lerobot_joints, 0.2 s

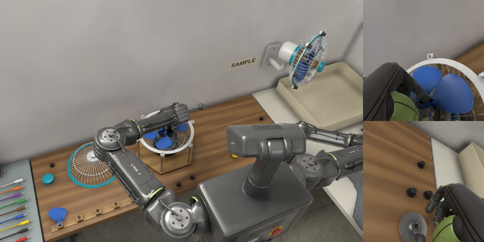R joints 93 98 -122 122 33 -48 74, 357 -458 27, 0 0 -100, 92 -40 0, 22, tips 16 21 107, 17 73 107, 6 44 74, -10 40 66, -22 39 60. L joints 98 22 -102 102 57 -74 91, 528 22 157, 2 -3 -100, -100 -4 -2, 1, tips 15 -35 124, 16 -57 126, 7 -45 63, -10 -43 56, -22 -42 51. Torso joints 404. Base. Camera -281 403 1222, 58 -31 -76, -41 -91 6
{"right_j1.pos": 92.5, "right_j2.pos": 98.2, "right_j3.pos": -122.1, "right_j4.pos": 122.2, "right_j5.pos": 33.3, "right_j6.pos": -47.7, "right_j7.pos": 74.0, "right_grip.pos": 23, "right_thumb_x.pos": 16.2, "right_thumb_y.pos": 21.1, "right_thumb_z.pos": 106.6, "right_index_x.pos": 16.6, "right_index_y.pos": 73.1, "right_index_z.pos": 107.5, "right_middle_x.pos": 6.1, "right_middle_y.pos": 43.7, "right_middle_z.pos": 74.2, "right_ring_x.pos": -9.9, "right_ring_y.pos": 40.1, "right_ring_z.pos": 66.0, "right_little_x.pos": -21.7, "right_little_y.pos": 39.2, "right_little_z.pos": 59.9, "left_j1.pos": 98.4, "left_j2.pos": 21.9, "left_j3.pos": -102.5, "left_j4.pos": 101.5, "left_j5.pos": 56.9, "left_j6.pos": -74.3, "left_j7.pos": 90.7, "left_grip.pos": 1, "left_thumb_x.pos": 15.4, "left_thumb_y.pos": -34.6, "left_thumb_z.pos": 124.0, "left_index_x.pos": 15.9, "left_index_y.pos": -57.2, "left_index_z.pos": 125.7, "left_middle_x.pos": 6.8, "left_middle_y.pos": -44.5, "left_middle_z.pos": 63.1, "left_ring_x.pos": -10.4, "left_ring_y.pos": -43.0, "left_ring_z.pos": 56.0, "left_little_x.pos": -22.1, "left_little_y.pos": -41.9, "left_little_z.pos": 51.1, "t1.pos": 404.1, "forward.pos": 0.0, "left.pos": 0.0, "turn_left.pos": 0.0}

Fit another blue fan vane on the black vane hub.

{"right_j1.pos": 92.5, "right_j2.pos": 98.2, "right_j3.pos": -122.1, "right_j4.pos": 122.3, "right_j5.pos": 33.3, "right_j6.pos": -47.7, "right_j7.pos": 74.0, "right_grip.pos": 24, "right_thumb_x.pos": 16.2, "right_thumb_y.pos": 20.9, "right_thumb_z.pos": 106.7, "right_index_x.pos": 15.9, "right_index_y.pos": 73.4, "right_index_z.pos": 107.7, "right_middle_x.pos": 6.1, "right_middle_y.pos": 43.8, "right_middle_z.pos": 73.9, "right_ring_x.pos": -9.9, "right_ring_y.pos": 40.1, "right_ring_z.pos": 66.1, "right_little_x.pos": -21.5, "right_little_y.pos": 39.2, "right_little_z.pos": 60.0, "left_j1.pos": 98.5, "left_j2.pos": 22.0, "left_j3.pos": -102.4, "left_j4.pos": 101.6, "left_j5.pos": 57.0, "left_j6.pos": -74.4, "left_j7.pos": 90.6, "left_grip.pos": 7, "left_thumb_x.pos": 15.4, "left_thumb_y.pos": -30.9, "left_thumb_z.pos": 124.0, "left_index_x.pos": 15.4, "left_index_y.pos": -59.9, "left_index_z.pos": 125.7, "left_middle_x.pos": 6.8, "left_middle_y.pos": -44.6, "left_middle_z.pos": 63.0, "left_ring_x.pos": -10.8, "left_ring_y.pos": -42.6, "left_ring_z.pos": 55.6, "left_little_x.pos": -21.7, "left_little_y.pos": -41.9, "left_little_z.pos": 51.0, "t1.pos": 404.1, "forward.pos": 0.0, "left.pos": 0.0, "turn_left.pos": 0.0}
